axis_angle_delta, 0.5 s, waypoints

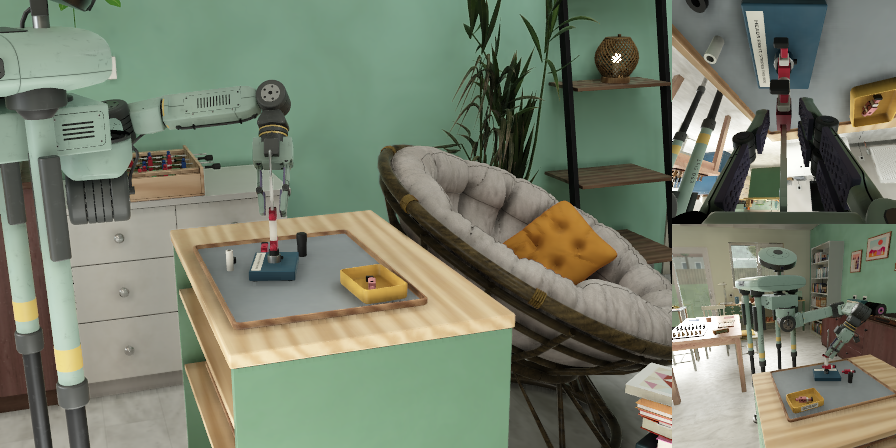R 601 23 148, -30 -46 -84, 83 -56 0, 30. Base. Camera -270 -1560 615, 52 81 -27, 83 -55 -2

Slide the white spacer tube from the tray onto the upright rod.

position: -1.1 0.6 15.5; rotation: 0.69 -0.57 -0.44 0.4
base: 0.0 0.0 0.0
